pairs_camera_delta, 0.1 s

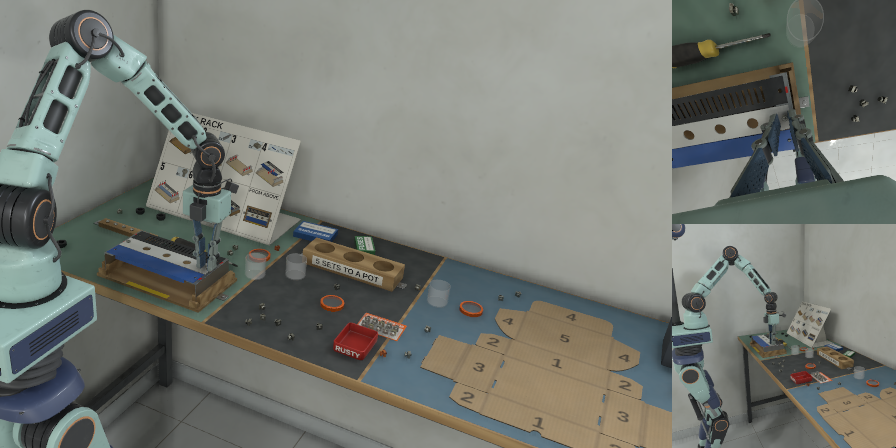R -308 86 1696, -9 89 45, 93 24 -28, 17. Base. Camera 962, 9 -89 -45

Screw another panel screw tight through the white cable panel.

position x=+1 y=+0 z=+0 rotation rx=+2.3 ry=-21.8 rz=-11.1 grip=+8 | base forward=+0 left=+0 turn_left=+0.0
